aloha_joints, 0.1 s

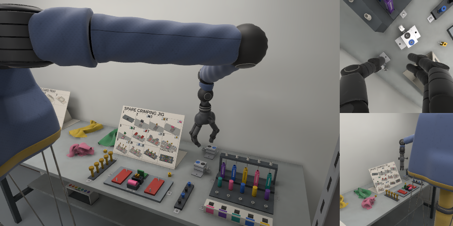R joints 85 59 -109 93 -66 -5 -8, 737 -500 949, 2 -1 -100, -67 74 -2, 57, tips 0 -41 176, 15 38 178, -15 38 177. Torso joints 916. Base. Camera -276 -783 1543, 83 40 -38, 42 -91 -3
[1.482, 1.021, -1.899, 1.621, -1.160, -0.090, -0.140, 0.37, 0.000, -0.041, 0.176, 0.015, 0.038, 0.178, -0.015, 0.038, 0.177, 0.916, 0.000, 0.000, 0.000]

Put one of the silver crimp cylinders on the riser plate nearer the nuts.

[1.462, 0.955, -1.880, 1.479, -1.164, -0.051, 0.126, 0.43, 0.000, -0.045, 0.177, 0.015, 0.043, 0.178, -0.015, 0.044, 0.178, 0.915, 0.000, 0.000, 0.000]
